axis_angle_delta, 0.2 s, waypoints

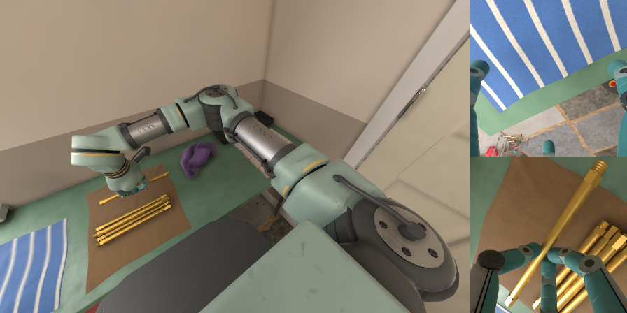R 528 52 811, 31 0 -95, -95 0 -31, 6, tips 0 -19 147, 6 4 147, -7 4 146. L 347 446 790, 0 0 -100, 0 -100 0, 142, tips 0 82 147, 71 -41 147, -71 -41 147. Base. Head -35 45. Camera 92 -44 1262, 58 -41 -71, -57 -82 0

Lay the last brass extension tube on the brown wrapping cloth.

right position: -4.1 2.0 -0.5; rotation: 0.02 -1.00 0.00 5.0; gripper: 0.0; thumb: 0.0 0.6 -0.3; index: -0.6 -0.5 -0.4; middle: 0.7 -0.5 -0.4
left position: 0.0 0.0 0.0; rotation: 0.99 -0.17 0.00 0.1
